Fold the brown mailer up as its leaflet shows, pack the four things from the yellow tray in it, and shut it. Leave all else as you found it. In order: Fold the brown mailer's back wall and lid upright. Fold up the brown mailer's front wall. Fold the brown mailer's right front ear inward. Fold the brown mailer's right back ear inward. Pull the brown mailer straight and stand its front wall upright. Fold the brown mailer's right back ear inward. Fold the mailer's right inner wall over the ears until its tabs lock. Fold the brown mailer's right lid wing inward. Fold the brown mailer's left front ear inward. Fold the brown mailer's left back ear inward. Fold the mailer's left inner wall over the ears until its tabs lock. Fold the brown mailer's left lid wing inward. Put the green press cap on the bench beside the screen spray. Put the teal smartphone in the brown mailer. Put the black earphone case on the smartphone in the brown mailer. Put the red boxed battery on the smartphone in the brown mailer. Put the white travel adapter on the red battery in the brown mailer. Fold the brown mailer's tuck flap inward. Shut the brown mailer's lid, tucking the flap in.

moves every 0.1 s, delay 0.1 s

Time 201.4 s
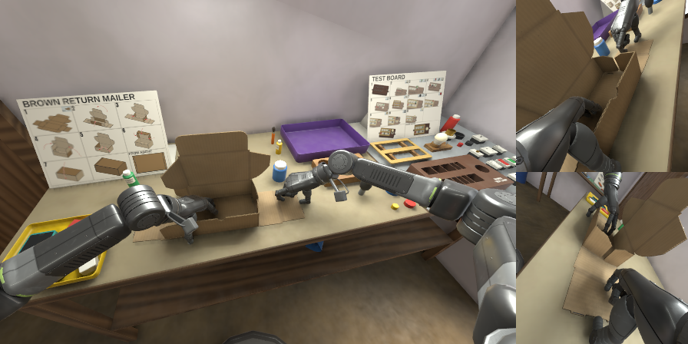C544 R530635356491599505401490508032t515514608i516579609m506544574r490540566l478539560e609575299 L460631329506600496455499411096t515507623i521395624m504393625r487394622l472396602e386592260

R503495501
R507498502
R507503502
R502506501
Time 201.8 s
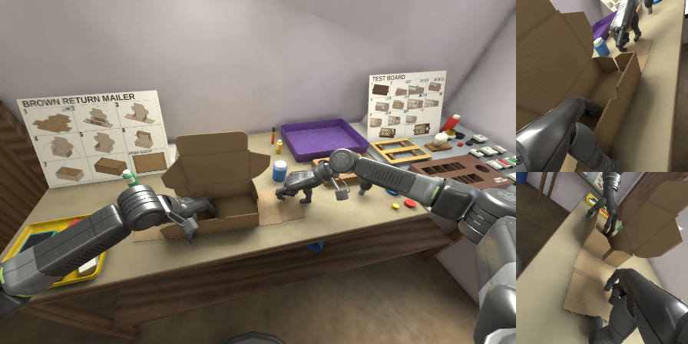C544 R531634356490599505401490508032t516515608i516579609m506544574r490540566l478539560e610574299 L460631329506600496455499411096t515507623i521395624m504393625r487394622l472396602e386592260

R494505499
R489502498
R489498498
R494495500 Lm503512504
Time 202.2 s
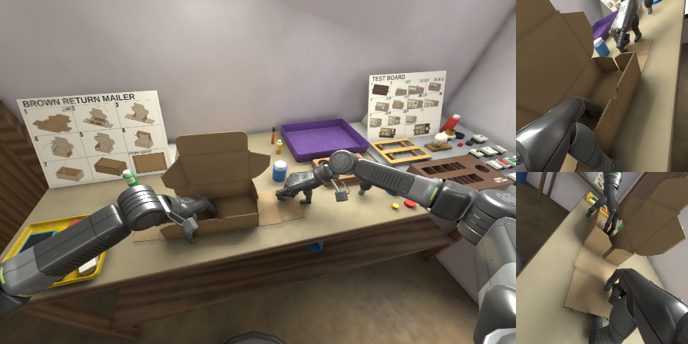C544 R530635356490599505401490508032t516515607i516579609m506544574r490540566l478539560e610575299 L460631329506600496455499411096t515507623i521395624m504393625r487394622l472396602e386592260

R496492500t500501500
R496489500 Lm503512503
R495488500t500502499
R493486500
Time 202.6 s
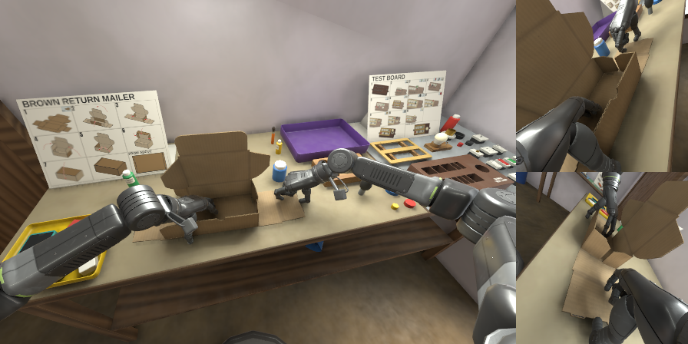C544 R529633356491599505401490508033t515513608i516579609m506544574r490540566l478539560e609574299 L460631329506600496455499411096t515507623i521395624m504393626r487394622l472396602e385592260

R490484499t501503499
R487483498 Lm503512503
R483483498t501504498e495492507
R479484497
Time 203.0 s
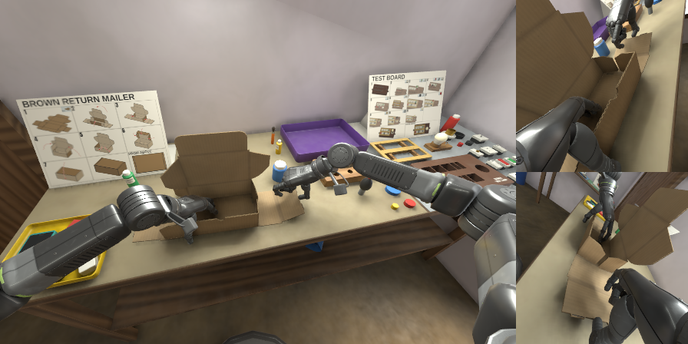C544 R527627355491599505401490509033t515513608i516579609m506544574r490540566l478539560e609572300 L460631329506600496455499411096t515507623i521395624m504394625r487394622l472396602e385592260

R474485496
R473488495t500504499 Lm503513503
R486491498
R504495501t501503499
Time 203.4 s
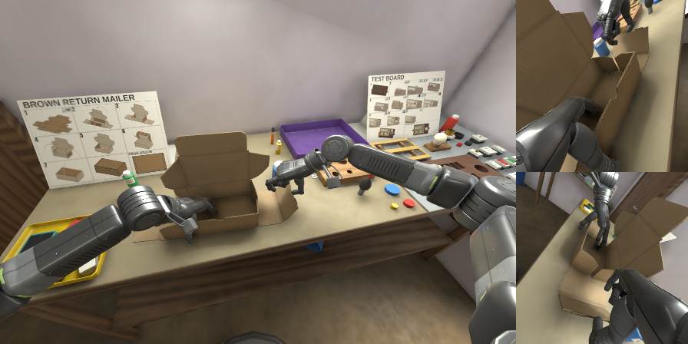C543 R520621355491599506401490508032t516515607i516579609m506544574r490540566l478539560e607570303 L460631330506600496455499411096t515507623i521395624m504393625r487394622l472396602e385592260

R519503504t501502500
R523510505t501501500
R522519504
R517521504t500499501
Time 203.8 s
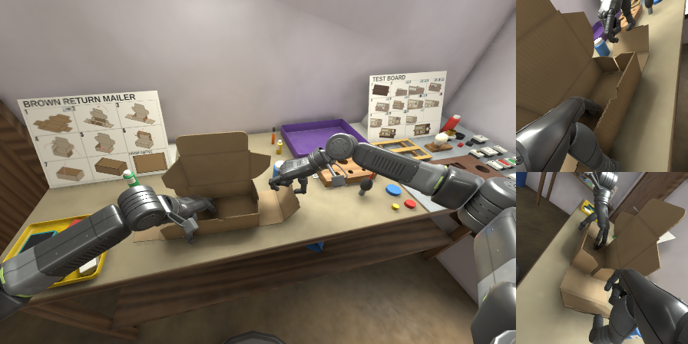C543 R525621355491599505401490508029t516518607i516579609m506544574r490540566l478539560e609570301 L460631329506600496455499411096t515507623i521395624m504393625r487394622l472396602e386592260

R510515502t499498501 Lm503514502
hold
R500501501
Rt500499500
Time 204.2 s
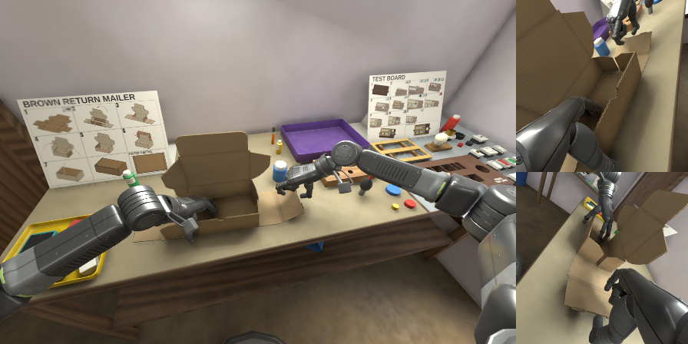C544 R530627356490599505401490508030t516516608i516579609m506544574r490540566l478539560e611572299 L460631329506600496455499411096t515507623i521395624m504393625r487394622l472396602e386592260

hold
Lm502514503
hold
hold
Lm502514504
hold
hold
hold
hold
hold
hold
hold
hold
hold
hold
Lm503515503
hold
hold
hold
Lm502515503
hold
hold
hold
hold
hold
hold
hold
hold
hold
hold
hold
hold
Lt500499500
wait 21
R499507500
R498513500499500500500
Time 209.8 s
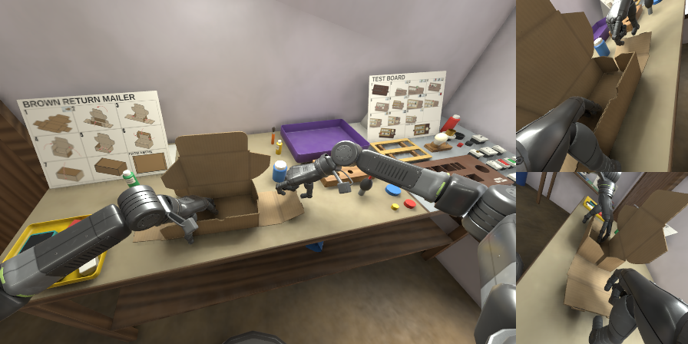C543 R530627356490599505401490508031t516515608i516579609m506544574r490540566l478539560e611572299 L460631329506600496455499411096t516507623i521395624m504394625r487394622l472396602e386592260

R495517500
R492514499
R487511498500499501500 Lm503515502
R484505497500500502500e495502504
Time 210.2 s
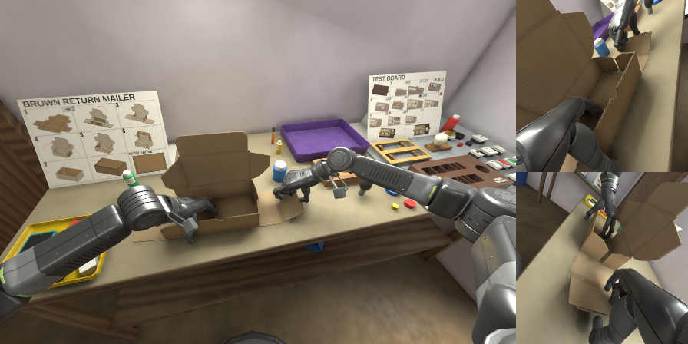C543 R527634355490599504401490508031t516515608i516579609m506544574r490540566l478539560e609575300 L460631329506600496455499411096t516507623i521395624m504394625r487394622l472396602e386592260

R483489496501500502500e498495504
R484473494502500502500e501488503 Lm502515503
R483463492505500501500e505486500 Lt499500500
R481463488509501500500
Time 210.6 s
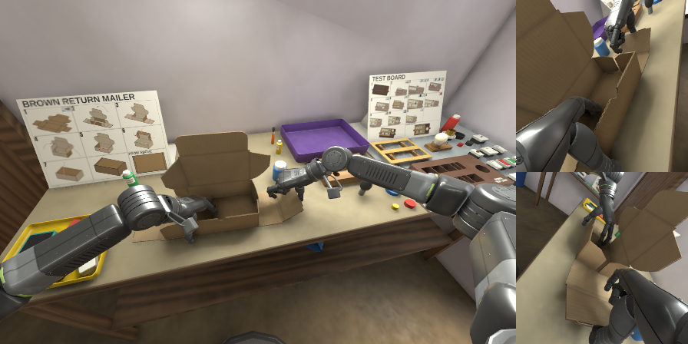C544 R522628354488599506401487508031t516515608i516579609m506544574r490540566l478539560e608573301 L460631329506600496455499411096t516507623i521395624m504394625r487394622l472396602e386592260

R478466487511501499500
R475468487511501499500
R470471488509500499500
R467475489507500500500 Lm502515504
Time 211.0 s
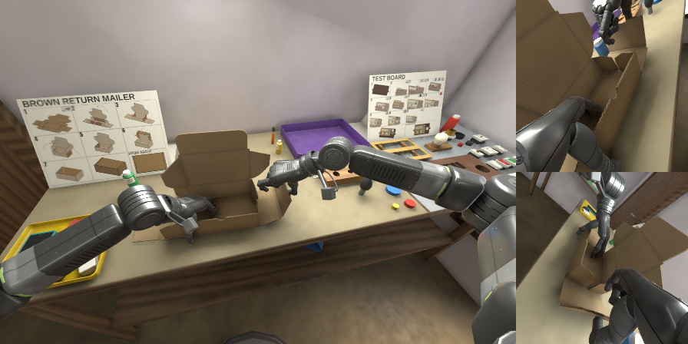C544 R512614349489597521401487507032t515515608i516579609m506544574r490540566l478539560e609567302 L460631329506600496455499411096t515508623i521395624m504394625r487394622l472396602e386592260

R464479490504500500500
R462484492502501500500
R460489492
R460495493e471499520
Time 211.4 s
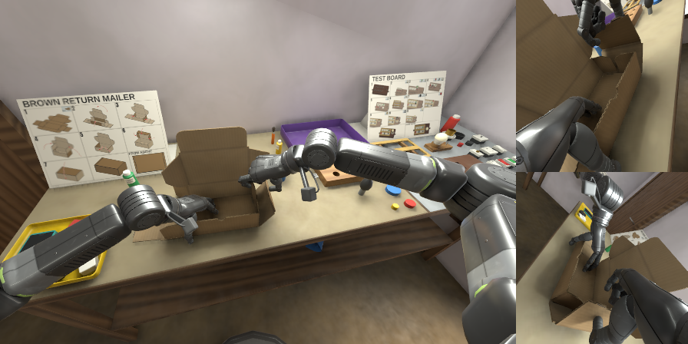C544 R500607346489596525401487507032t515515608i516579609m506544574r490540566l478539560e603567307 L460631329506600496455499411096t515508623i521395624m504394625r487394622l472396602e386592260

R459502493
R465507495
R493503499501498500500t501500500
R526496505501497500500
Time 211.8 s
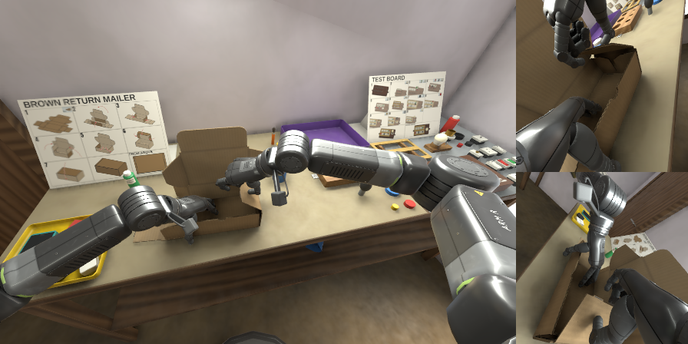C543 R486608343489596525401487507031t515515607i516579609m506544574r490540566l478539560e592568314 L461631330506600496454499411096t515508623i521395624m504393625r487394622l472396602e386592260

R548494509
R552498508500498501500
R551501507500497501500
R551500507
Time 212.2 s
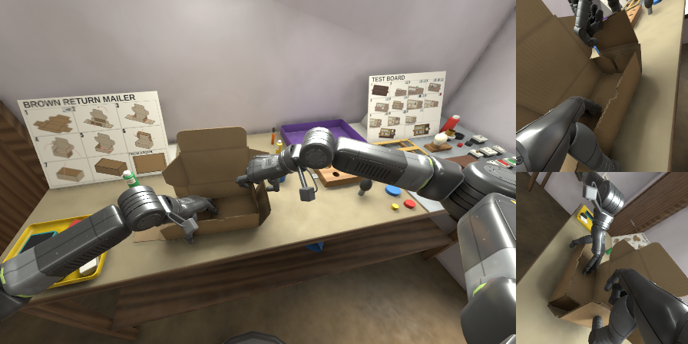C543 R503607346488596525401487503032t516515608i516579609m506544574r490540566l478539560e602567308 L460631330506600496455499411096t515508623i521395624m504394625r487394622l472396602e386592260

R552498506501497500500t499500500
R552495505501496501500 Lm502516503
R552492505502495501500e528489469
R551491504502495501500
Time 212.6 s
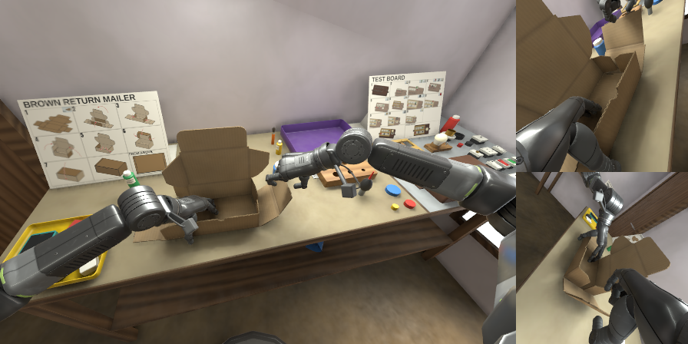C543 R523606348485595526401485498032t516515608i516579609m506544574r490540566l478539560e615565296 L460631330506600496454499411096t515508623i521395624m504394625r487394622l472396602e386592260

R551491504502495501500
R547492504501495501500
R532495503501497501500 Lm503516502
hold
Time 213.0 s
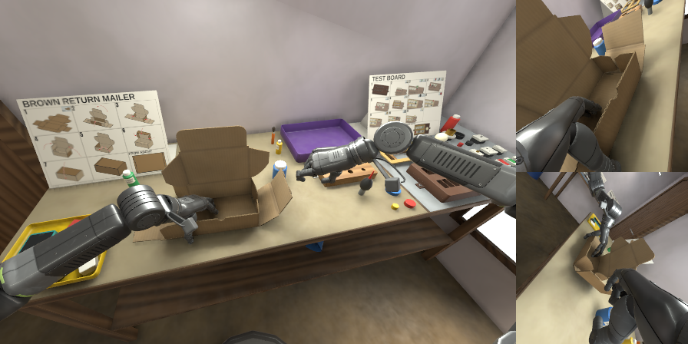C544 R543602349481594528402483491032t516515608i516579609m506544574r490540566l478539560e624561283 L460631329506600496455499411096t515508623i521395624m504394625r487394622l472396602e385592260

R501500501
hold
hold
hold
hold
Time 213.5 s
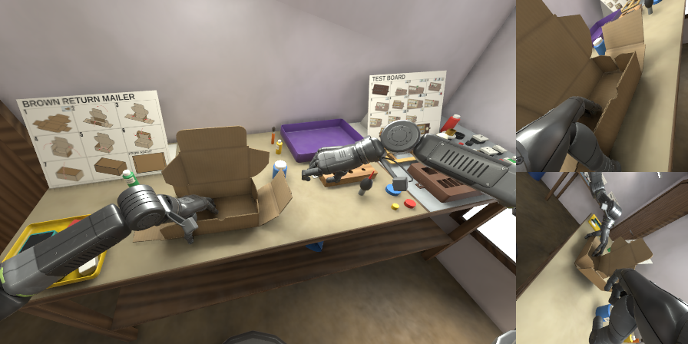C544 R543602350481594528402483491032t516515608i516579609m506544574r490540566l478539560e625561282 L460631329506600496455499411096t515508623i521395624m504394625r487394622l472396602e386592260

Lm502515503
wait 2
Rt501498504i500503505m500500504
Rt503492512i501512513m499505522
Rt500483515i504521515m498527543 Lm502516504
Rt497477511i505521510m499552545
Rt499482505i505511504m499556529
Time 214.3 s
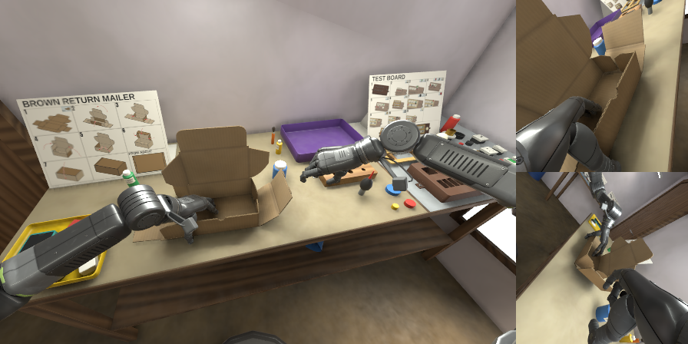C544 R543602350481594528402483491058t517503621i518597624m504555608r490540566l478539560e625561282 L460631329506600496455499411096t515508623i521395624m504394625r487394622l472396602e386592260

Ri504502501m502536508
Rt500496500i503502500m502518500
hold
hold
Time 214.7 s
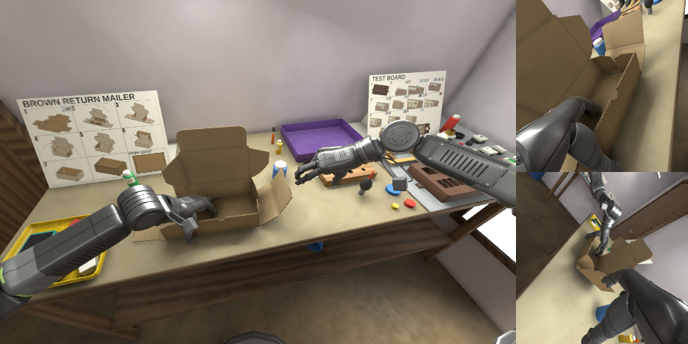C544 R543602350481594528402483491096t516489623i523603625m506602625r490540566l478539560e625561282 L460631329506600496455499411096t515508623i521395624m504394626r487394622l472396602e386592260

hold
Rt500499500
Lm503515503
hold
hold
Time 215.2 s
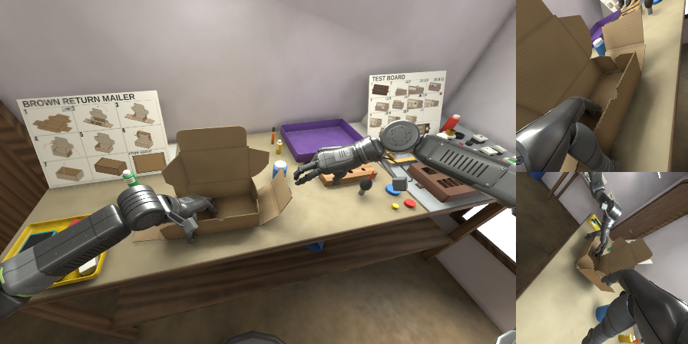C544 R543602350481594528402483491096t515487623i523604625m506606625r490540566l478539560e625561282 L460631329506600496455499411096t515508623i521395624m504394625r487394622l472396602e386592260

hold
Lm503515502
hold
hold
hold
hold
hold
hold
hold
Lm502516503
hold
hold
hold
hold
Lm502516504
hold
hold
hold
hold
hold
hold
Lm503516503
hold
hold
hold
Lt500499500m503515502
hold
hold
hold
hold
hold
hold
hold
Lm502516503
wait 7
Lm502516504
hold
hold
hold
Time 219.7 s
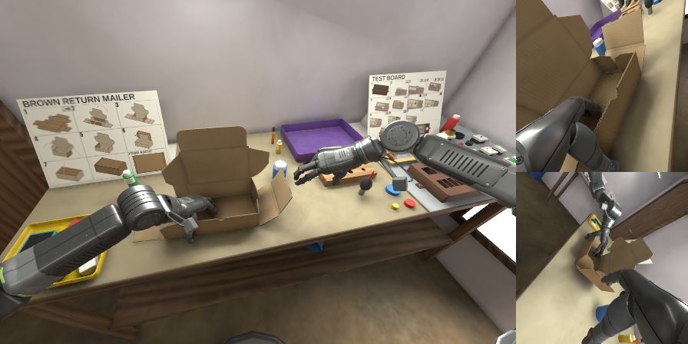C544 R543602350481594528402483491096t515488623i523604625m506606625r490540566l478539560e625561282 L460631329506600496455499411096t516507622i521395624m504394626r487394622l472396602e386592260

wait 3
R499500501500499500500t500503501i501500500 Lm503515503
R499503500500499502500t500504501i500499500m500499500
R498506500500498504500t500510502i500496501m500496500r500500498l501500499
R499509500499498505500t500502501i500499500m500495500r500500499l501500500
R499510500499498506500t500509502i500499500l500500499 Lm502515502
